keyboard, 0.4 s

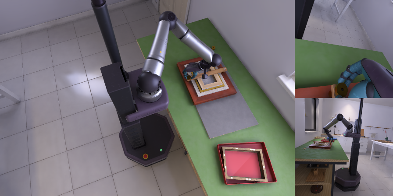R 244 1072 687, 1 100 -1, -94 1 33, 22, tips 14 27 124, 24 64 125, 6 65 125, -9 40 58, -21 40 52. Base. Camera 1989, -4 90 44, 100 4 0

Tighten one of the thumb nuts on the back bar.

> w1 e47 x15 thumb 0 -1 0 ring -1 1 -1 little -1 2 -2
